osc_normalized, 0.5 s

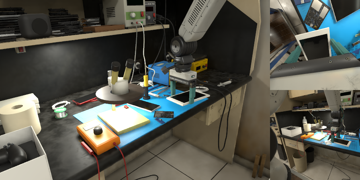R 755 -134 72, -1 1 -100, 99 -15 -1, 100. Camera 269 539 420, 72 -60 -35, -66 -75 -5

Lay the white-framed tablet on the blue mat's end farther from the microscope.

[0.250, -0.358, -0.289, -0.003, 0.001, 0.206, -0.60]
